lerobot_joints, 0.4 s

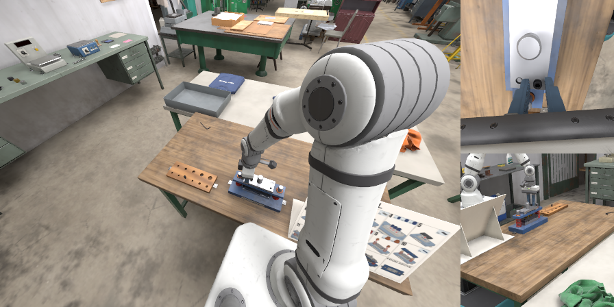R joints -43 21 131 0 29 120, 343 260 140, -1 0 -100, -98 -22 1, 21. Torso joints 582. Base. Camera -8 182 766, 56 26 -79, 42 -91 0
{"j1.pos": -42.5, "j2.pos": 20.9, "j3.pos": 131.0, "j4.pos": 0.1, "j5.pos": 28.5, "j6.pos": 119.8, "grip.pos": 19, "t1.pos": 581.8, "forward.pos": 0.0, "left.pos": 0.0, "turn_left.pos": 0.0}

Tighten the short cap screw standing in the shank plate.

{"j1.pos": -42.4, "j2.pos": 21.0, "j3.pos": 130.9, "j4.pos": 0.3, "j5.pos": 28.5, "j6.pos": 67.9, "grip.pos": 19, "t1.pos": 581.8, "forward.pos": 0.1, "left.pos": 0.0, "turn_left.pos": 0.0}
